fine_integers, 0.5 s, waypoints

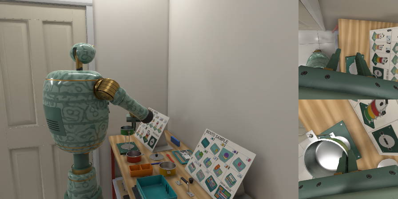R 458 -56 1016, 15 12 -98, 62 -79 -1, 3. L 426 225 1119, 39 -1 -92, 61 -75 27, 39. Base. Camera -785 -1116 1539, 80 58 -17, 59 -81 0
45825,-5604,101569,-28918,-9969,-2746,296,42590,22496,111865,27469,10424,5532,3936,0,0,0

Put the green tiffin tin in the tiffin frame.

45839,-5565,95637,-28894,-9972,-2777,0,42591,22500,111865,27485,10400,5504,3936,5,-5,2
